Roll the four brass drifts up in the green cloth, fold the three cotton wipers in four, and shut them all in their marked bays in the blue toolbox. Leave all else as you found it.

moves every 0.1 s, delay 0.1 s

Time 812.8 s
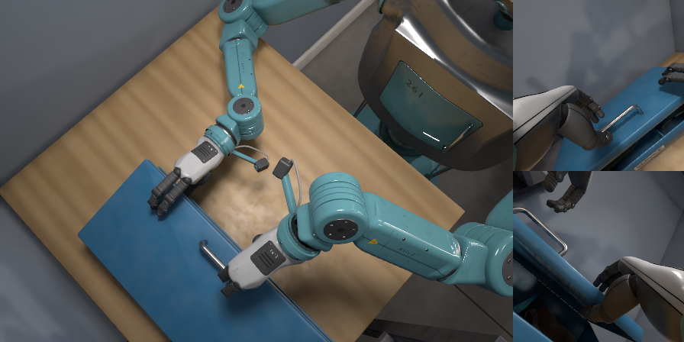C574 R463695290441553439464415462040t515519624i521574626m504574625e497705401 L498674261483599503573511568029t515475624i521431625m504431625e589661262

hold
R500500500 L498501499
L496502499500499500500m500499500
L493503499499499499500
L492505498499498499500t500501500i500499500e496492505
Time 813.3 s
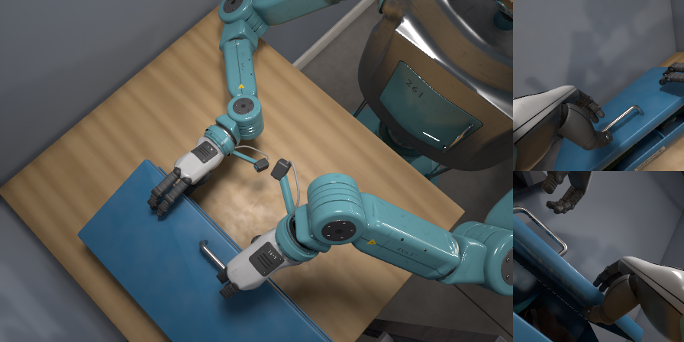C574 R463695290441553439464415462039t515519624i521574626m504574625e497705401 L497675260483599503572510568029t515475624i521431625m504431625e588660264

L491506497499498499500e497491505
L492507497e496495505
Rt500502501 L493508499499499500500e495498505
L494509498499499500500e498499503
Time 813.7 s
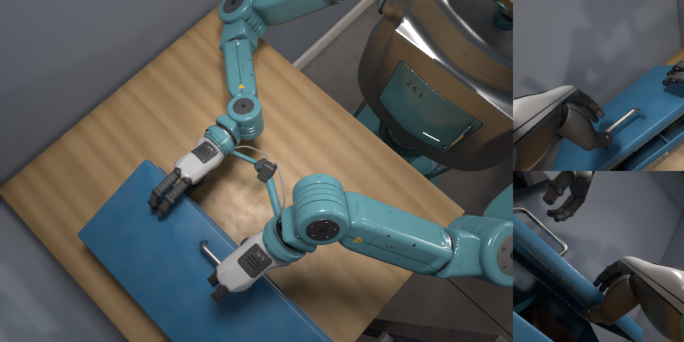C574 R463695290441553439464415462040t515519624i521574626m504574625e497705401 L493678259485599501571510570031t515476624i521430625m504431625e586658266

L496510498e499500501
L497510499
L498510499e500500499
L498511499e502499498
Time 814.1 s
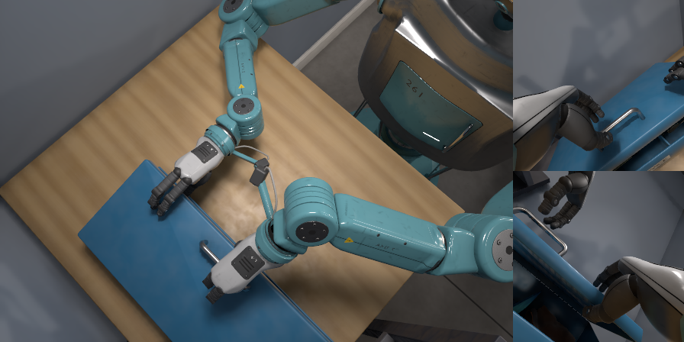C574 R463695290441553439464415462041t515518625i521574626m504574625e497705401 L491682259485599500571511570031t515476624i521430625m504431625e586658266

Rt500504500 L499510499e500500498
Rt500504499 L499508500e500501499
Rt500504499 L499506500e501499499
Rt500504499 L500504500e500497499
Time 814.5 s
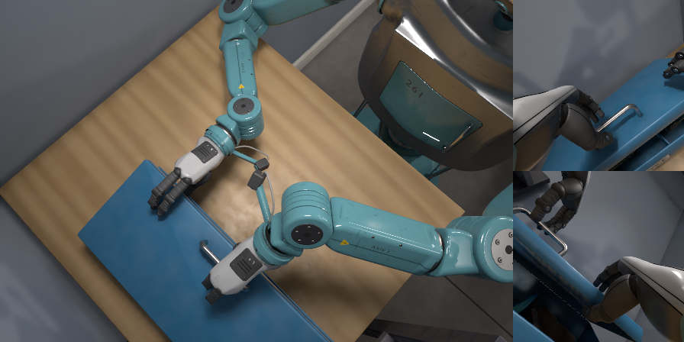C574 R463695290441553439464415462040t515519625i521574626m504574625e497705401 L491686259485599500571511570031t515476624i521430625m504431625e587658266

hold
hold
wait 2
Lt500497500i500503500m500503500
Lt500495500i500505500m500505500
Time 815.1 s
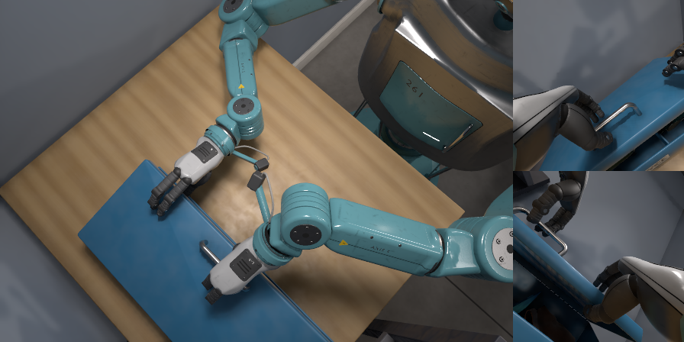C574 R463695290441553439464415462039t515520624i521574626m504574625e497705401 L491687258485599500571511570030t515476624i521431625m504431625e587657265

Lt500495500
Lt500495500i500505500m500505500
Lt500496500i500505500m500505500
Lt500496500i500505500m500505500
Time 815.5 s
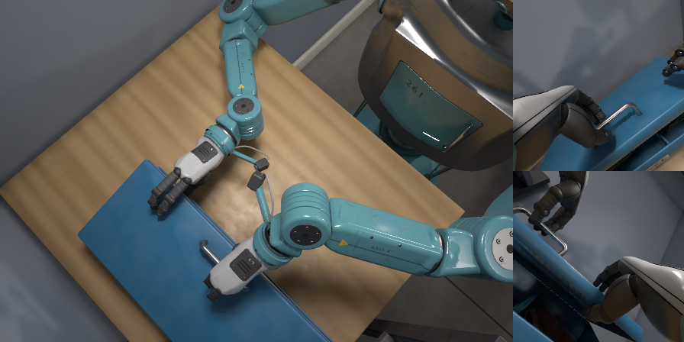C574 R463695290441553439464415462039t515520624i521574626m504574625e497705401 L491687259485599500571511570018t515470624i521437625m504437625e587657265

Lt500496500i500505500m500505500
Rt499502500 Lt500496500i500505500m500505500
Lt500496500i500505500m500505500
Lt500496500i500505500m500505500
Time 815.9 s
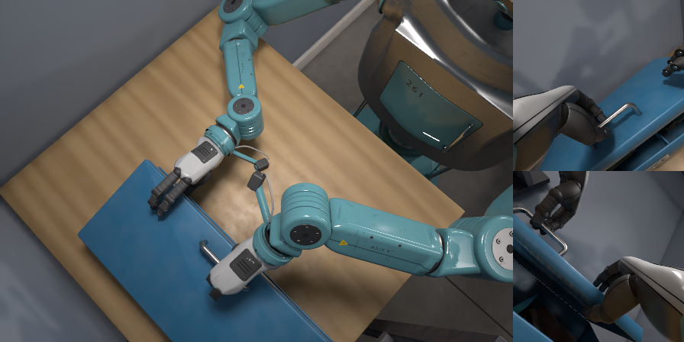C574 R463695290441553439464415462039t515520624i521574626m504574625e497705401 L491687259485599500571511570008t515466624i521443626m504443625e587657265

Lt500499500i500506500m500505500
Lt500498499i500502499m500501499
Lt500491497i499506497m500502498
Rt500503500 Lt501483494i499510495m500504497
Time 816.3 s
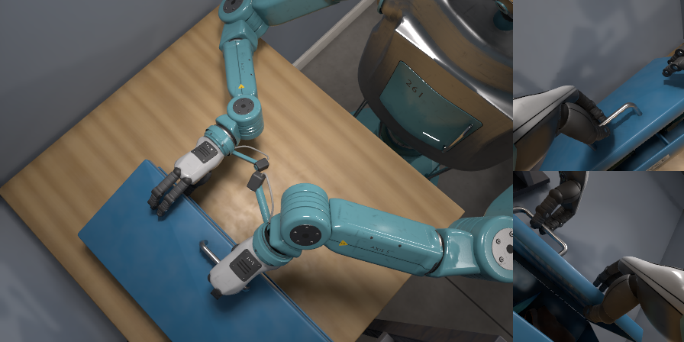C574 R463695290441553439464415462039t515520624i521574626m504574625e497705401 L491687258485599500571510570005t515465624i521445626m504445625e587657265

Lt502479492i499513494m501506497
Lm501506497
Lm501506497
Rt500501500
Li499513495
hold
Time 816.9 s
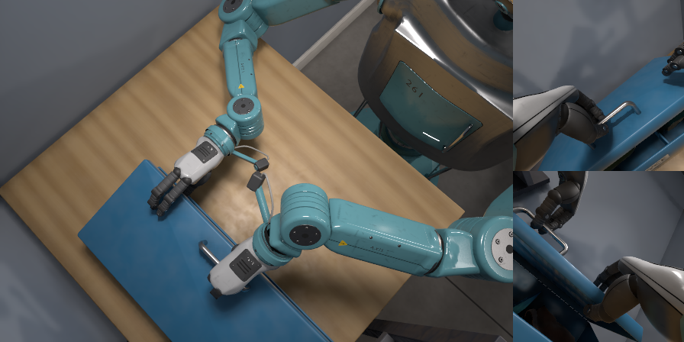C574 R463695290441553439464415462038t515521624i521574626m504574625e497705401 L491687258485599500571510570000t516461623i521446625m505447624e587657265

Rt500500499
hold
Rt500499500
hold
L501497501
hold
Rt500499500
hold
hold
Rt500497500i500502500m500503500
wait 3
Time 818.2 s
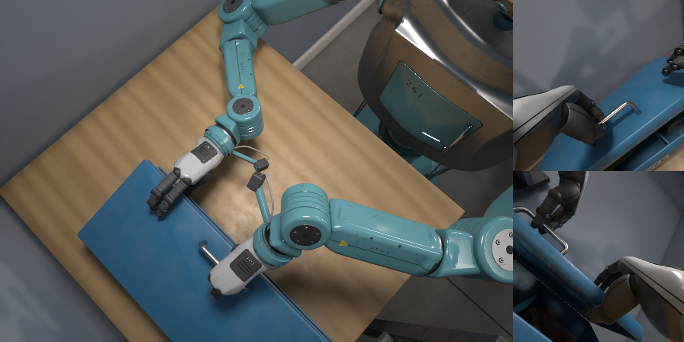C574 R463695289441553439464415462044t515517624i521576626m504577625e497705401 L491687258485599500571511570000t516461623i521445625m505446625e587657265

Rt500496500i500504500m500504500
R501499501t500495500i500505500m500504500 Lt502484494i499514494
R501499501499501500500t500496500
R501499501t500496500i500505500m500504500
R503499502
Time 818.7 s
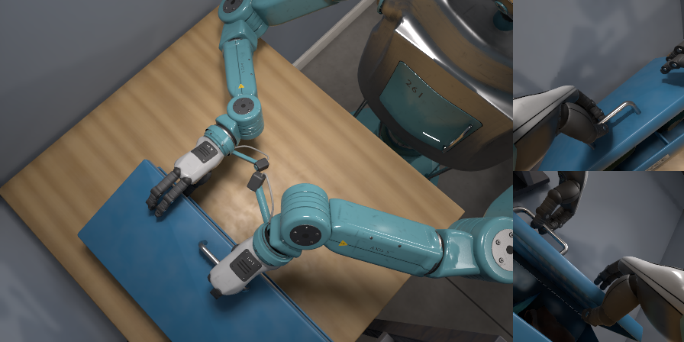C574 R463695290441553439463415462052t515513624i521580626m504580625e497706400 L491687258485599500571511570000t516461623i522445625m505446625e587657265

R505498505501500499500
R507497508501501499500
R510496511501501499500e497495507
R512496513502501498500
